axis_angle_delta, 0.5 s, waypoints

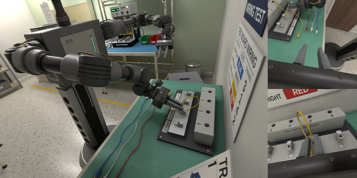R 655 32 873, 91 8 -40, 9 -100 0, 12. L 437 353 986, 8 -78 -62, -100 -10 0, 30. Base. Camera 799 -474 1309, -53 67 -52, 83 53 -15

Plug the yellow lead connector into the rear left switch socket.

right position: -0.1 0.0 -1.5; rotation: -0.09 1.00 0.01 1.8; gripper: 0.0
left position: 0.1 0.0 -0.1; rotation: 0.08 0.99 -0.07 0.1
base: 0.0 0.0 0.0
